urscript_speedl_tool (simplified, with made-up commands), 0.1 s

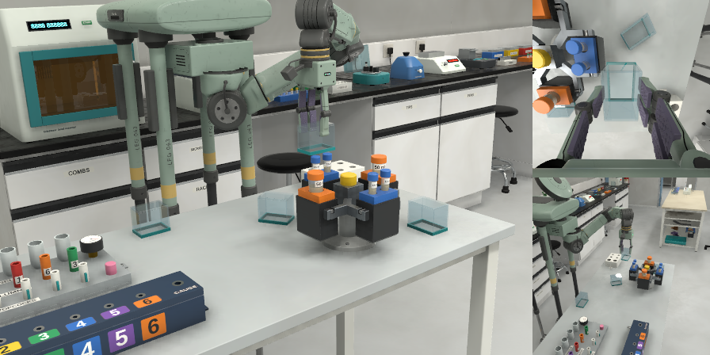R 101 284 1317, 0 100 1, -55 -1 83, 47. Base. Camera 1302, -1 29 96, 100 4 0

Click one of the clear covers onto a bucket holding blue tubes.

speedl(in_tool([0.118, -0.190, -0.095, 0.00, 0.01, -0.07]), a=5)
rq_move(180)
set_base([0.000, 0.000, 0.00])
